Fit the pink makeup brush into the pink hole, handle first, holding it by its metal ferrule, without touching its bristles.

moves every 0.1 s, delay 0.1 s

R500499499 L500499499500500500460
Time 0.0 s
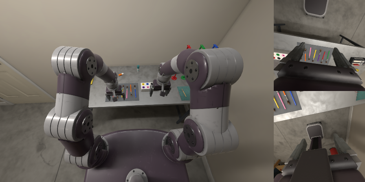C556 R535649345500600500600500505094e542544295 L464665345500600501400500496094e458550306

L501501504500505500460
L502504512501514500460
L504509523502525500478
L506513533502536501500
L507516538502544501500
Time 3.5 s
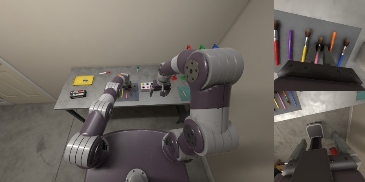C556 R535649345500600500600500505094e542544294 L476720405500599516600500505027e465627338

hold
hold
L500502499500500500473
L500501499
hold
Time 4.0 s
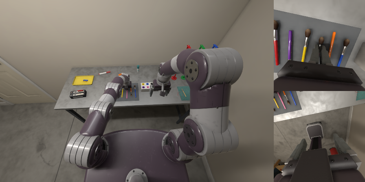C556 R535649345500600500600500505094e542544295 L476720405500599516600500505009e465628338

hold
hold
hold
L500493499502500499500
L500483500506500499500
L503468501513500497500
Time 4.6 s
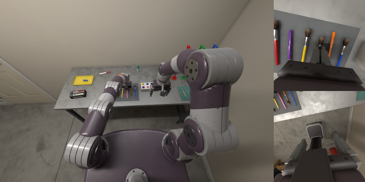C556 R535649345500600500600500505094e542544294 L476719405500598519600499505008e465625338

L506459498519500494500
L508462497519501494500
L509472498515501495500
Re500500501 L509479501513501496500e502485490
Re500499501 L510481502513501496500e500497479
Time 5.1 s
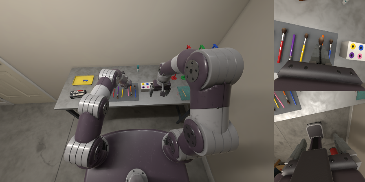C556 R535649345500600500600500505094e542544295 L480702405509588547599489502008e466599336

L513480500514502496500
L518477497517503495500
R500499498 L521476497520503494500
L524476498522503493500
L531474500526505491500
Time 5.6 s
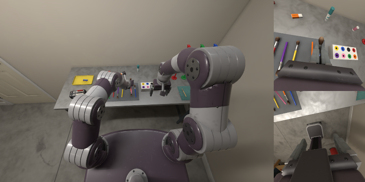C556 R535648345500600500600500505094e542543295 L488689406519568571598480493008e467593327

L538474500530508489500
L544476499532511488500
L547481498531515488500
L548489498530520490500
L547496497528523493500
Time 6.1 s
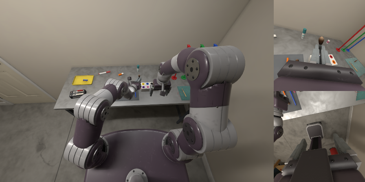C556 R535648345500600500600500505094e542543295 L510677406543518588589474462008e473604323

L543501496526526498500
L536503495522526503500
Re500499501 L521503495517520505500e484555486
Re500499502 L509502496512513504500e486540487
L501501496507506502500
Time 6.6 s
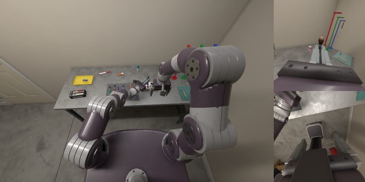C556 R535649344500600500600500505094e542543294 L528677404575487565566496425008e471631323

L500501498502502501500
hold
hold
hold
hold
L499499498
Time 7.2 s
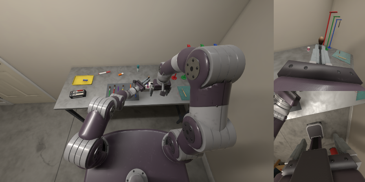C556 R535648345500600500600500505094e542542295 L529677404577486562563500422008e469636322

hold
L499498498
hold
L499499499
hold
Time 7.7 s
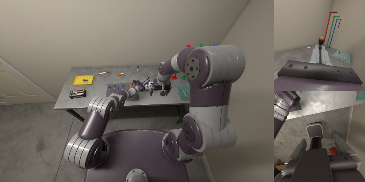C556 R535648345500600500600500505094e542542295 L528677404577486562563500422008e469635322

L500500499
L501502500
L502503500
L502503500500500501500
L501504499
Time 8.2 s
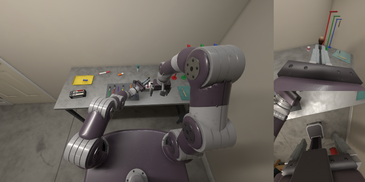C556 R535648345500600500600500505094e542542295 L529679404577486562563500422008e470637323

L501505499
L500506499
L499507499
Re500499501 L499509498e501508504
Re500499502 L499512499e501510504
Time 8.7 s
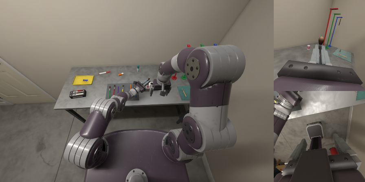C556 R535648345500600500600500505094e542542295 L529682405577487562563500422008e470641322

L499514499
L499514499
L500511499
L500508498
L499506498
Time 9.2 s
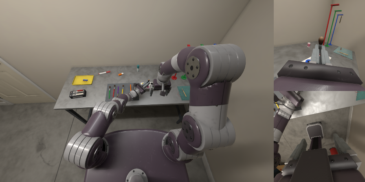C556 R535648345500600500600500505094e542542295 L530689405577487562563501422008e470648323

L499505499
L499503499
hold
hold
L500500499500500500532
hold
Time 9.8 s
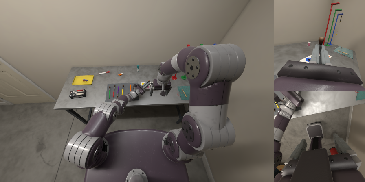C556 R535648345500600500600500505094e542542295 L529691405577486562563501422008e470651322

hold
L499498499
L498498498
L494498494
L489497490
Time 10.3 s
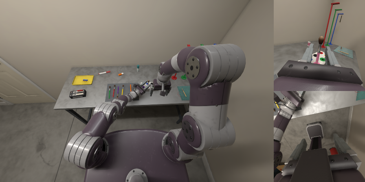C556 R535648345500600500600500505094e542542295 L529692405577486562563500422040e469651322

L482492485
L477486480
L478476481
L483469486
L491472492
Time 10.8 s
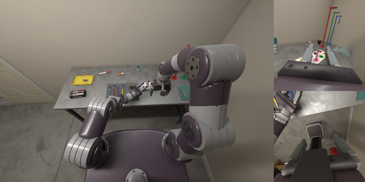C556 R535648345500600500600500505094e542542295 L520686397577487563563500423040e465638322

L497479497
L499489499
hold
hold
L500498499
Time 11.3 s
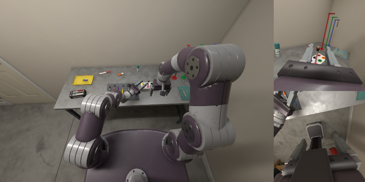C556 R535648345500600500600500505094e542542295 L517678395577487562563501422040e464629322

hold
hold
hold
hold
hold
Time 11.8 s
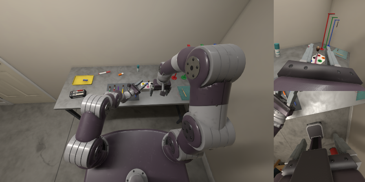C556 R535648345500600500600500505094e542542295 L518678395577486562563501422040e464628322

hold
hold
hold
hold
hold
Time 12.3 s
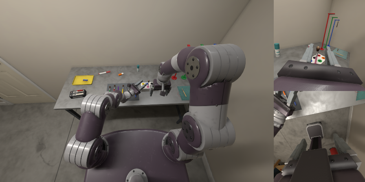C556 R535648345500600500600500505094e542542295 L518678395577486562563501422040e464629322

done
